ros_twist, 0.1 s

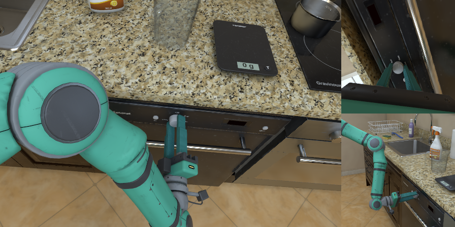R 70 -685 777, 71 -70 0, 36 35 -86, 39. Camera -124 -391 1342, 33 -45 -83, -68 -73 12

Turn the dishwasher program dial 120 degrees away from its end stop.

twist: {linear: {x: 0.025, y: 0.001, z: 0.000}, angular: {x: 0.00, y: 0.00, z: 0.01}}
gripper: {position: 0.068}
